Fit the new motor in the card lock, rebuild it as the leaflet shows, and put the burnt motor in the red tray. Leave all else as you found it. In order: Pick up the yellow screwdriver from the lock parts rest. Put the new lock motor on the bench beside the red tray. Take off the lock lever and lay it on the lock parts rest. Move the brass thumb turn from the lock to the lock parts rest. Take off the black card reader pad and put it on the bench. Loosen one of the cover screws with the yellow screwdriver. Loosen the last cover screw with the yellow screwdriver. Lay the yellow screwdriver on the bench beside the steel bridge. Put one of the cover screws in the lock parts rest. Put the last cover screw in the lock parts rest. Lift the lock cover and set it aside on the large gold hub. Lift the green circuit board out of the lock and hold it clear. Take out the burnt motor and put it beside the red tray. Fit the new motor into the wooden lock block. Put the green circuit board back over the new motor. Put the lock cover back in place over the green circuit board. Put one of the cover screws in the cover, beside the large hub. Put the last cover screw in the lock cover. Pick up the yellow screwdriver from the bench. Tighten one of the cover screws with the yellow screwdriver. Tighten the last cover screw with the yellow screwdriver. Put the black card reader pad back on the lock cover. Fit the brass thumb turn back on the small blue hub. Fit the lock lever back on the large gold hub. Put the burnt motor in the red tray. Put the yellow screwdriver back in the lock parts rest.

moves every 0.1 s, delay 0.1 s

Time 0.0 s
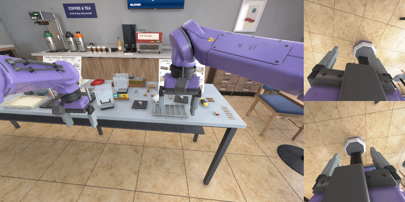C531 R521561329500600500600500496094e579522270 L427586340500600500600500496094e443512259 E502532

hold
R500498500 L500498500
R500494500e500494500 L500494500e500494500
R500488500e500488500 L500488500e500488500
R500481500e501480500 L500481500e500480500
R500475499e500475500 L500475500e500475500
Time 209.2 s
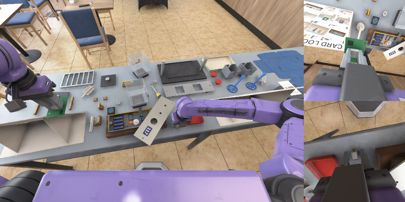C557 R538665313500600500401500484036e612581287 L410594305500600501598500519023e366568239 E500557

hold
hold
hold
R500500500500500500464
hold
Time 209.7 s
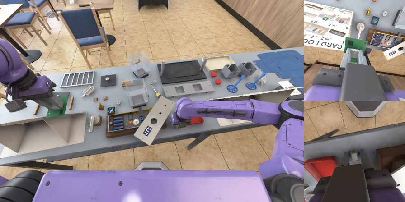C557 R538666313500600500401500484035e612582287 L410594305500600501598500519023e366568239 E500557

hold
hold
R500495500
R500486500
R499472500
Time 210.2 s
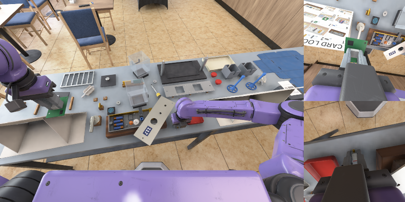C557 R538666313500600500401500484019e612581287 L410594305500600501598500519023e366568239 E500557

R498457500
R488451501e498477506
R471454502e483482518
R452466504499499500500
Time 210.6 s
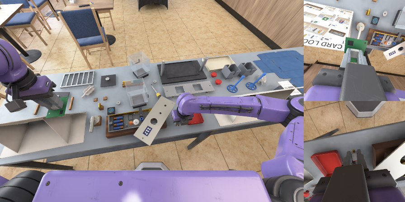C557 R536653313500600501401500484019e612574289 L410594305500600501598500519023e366568239 E500557

R439480506
R431490507e442496539
R428496507500499500500e437502535
R427498507e433503530
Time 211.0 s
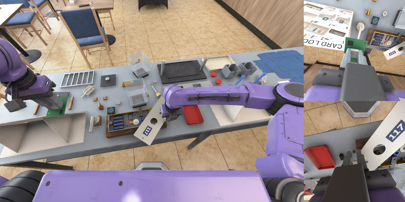C557 R517646315501600499401501483019e595572301 L410594305500600501598500519023e366568239 E500557

R427498506501499501500e432504524
R427499506e432504518
R427499507e433506512
R429499507500499501500e432504507
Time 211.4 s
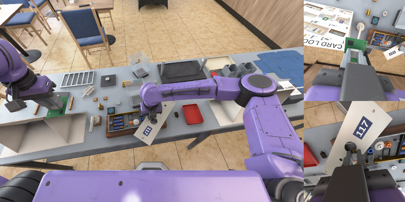C557 R497645317501600500402501482019e578573307 L410594305500600501598500519023e366568239 E500557

R432499507e433504502
R443502505501499501500e444506498
R459507504e461510496
R477510502
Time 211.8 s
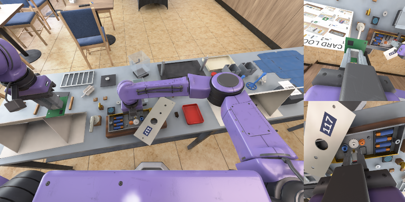C557 R473645319501600499402501481019e553575308 L410594305500600501598500519023e366568239 E500557

hold
hold
hold
R500501500
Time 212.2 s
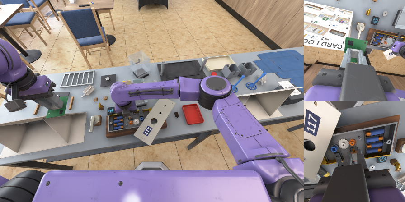C557 R469648319500600500402500481019e551576307 L410594305500600501598500519023e366568239 E500557

hold
hold
R501503501
R501507501
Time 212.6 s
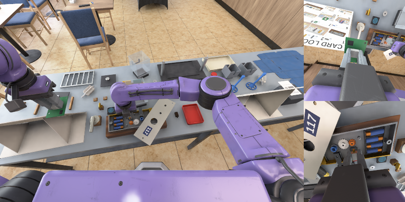C557 R469648319500600500402500481019e551577307 L410594305500600501598500519023e366568239 E500557

R501511501
R500513501
R500513500
R500512500
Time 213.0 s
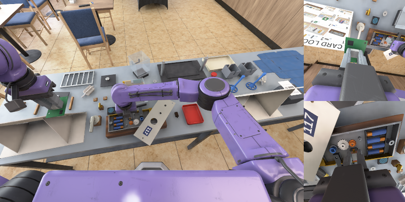C557 R469651320500600500402500481019e550579307 L410594305500600501598500519023e366568239 E500557

R500509499
hold
R501505500
hold
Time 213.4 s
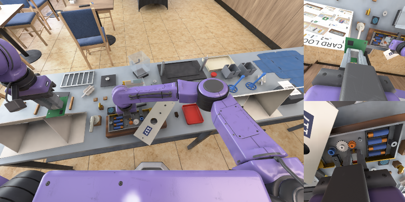C557 R469653320500600501402500481019e550579308 L410594305500600501598500519023e366568240 E500557

hold
hold
R501501499
R501498499
hold
